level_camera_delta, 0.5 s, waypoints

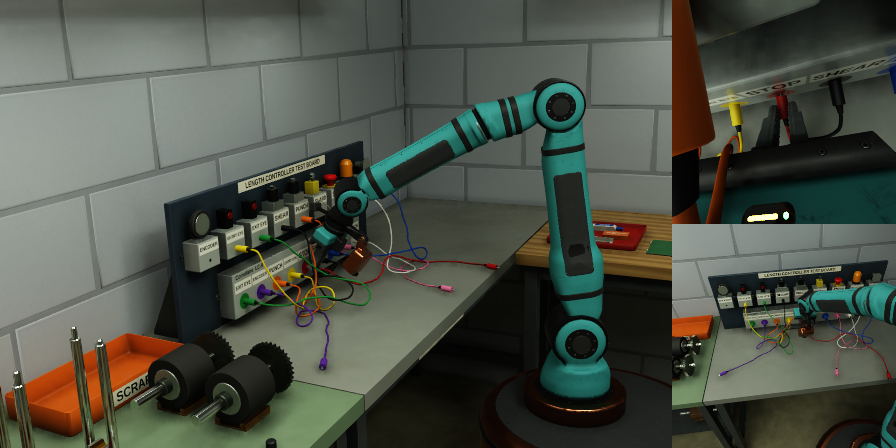R -87 602 1927, -47 86 21, 48 5 88, 13. Camera 668, -1 25 97, 100 5 0

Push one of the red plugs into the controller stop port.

R497501502500500501487
